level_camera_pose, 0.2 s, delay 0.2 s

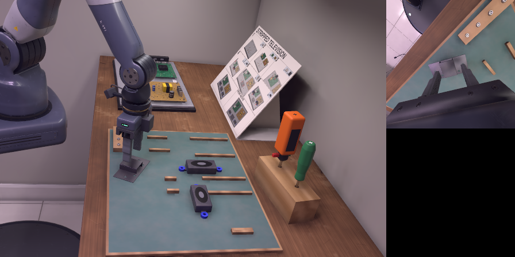R -76 577 880, 0 100 1, 29 -1 96, 52. Base. Camera 635, 7 48 87, 99 -14 0
R481644470500600501529499596052 B500500500

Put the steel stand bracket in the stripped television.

R481648468500600501530499595052
